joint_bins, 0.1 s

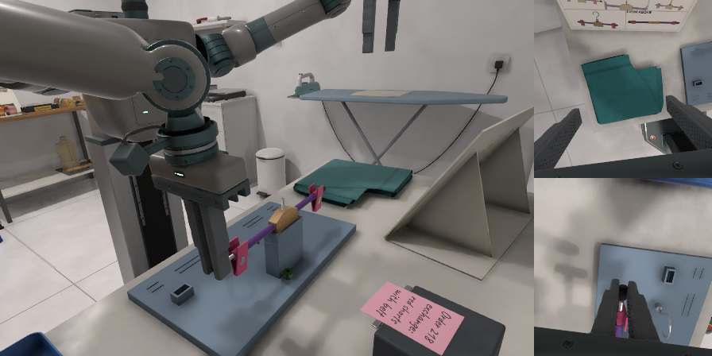R joints 105 46 -115 103 -80 71 -40, 606 -262 123, 0 8 -100, -100 -5 0, 13. L joints 125 54 -101 96 -67 105 -137, 560 368 396, 0 0 -100, 0 -100 0, 128. Torso joints 634. Camera 918 -494 396, -62 70 -36, 76 65 -5

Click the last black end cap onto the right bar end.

128 127 128 128 128 128 128 0 128 128 128 128 128 128 128 255 128
